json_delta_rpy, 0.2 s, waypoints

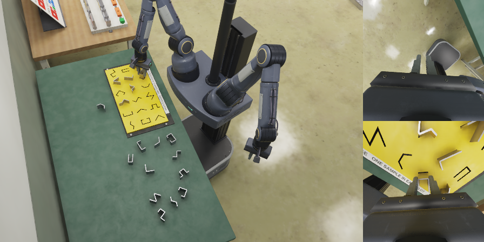R 255 -306 48, 0 0 -100, 51 -86 0, 28. L 150 498 146, 0 0 -100, 48 -88 0, 13. Base. Camera 871 778 1457, -36 -41 -84, -80 60 6

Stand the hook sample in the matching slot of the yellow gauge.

{"right": {"position": {"x": 0.6, "y": 0.2, "z": -2.3}, "rotation": {"roll": -0.3, "pitch": 0.0, "yaw": 0.2}, "grip": 0.00}, "left": {"position": {"x": -0.1, "y": 0.0, "z": -0.2}}, "base": {"forward": 0.5, "left": -0.2, "turn_left": 0.0}}
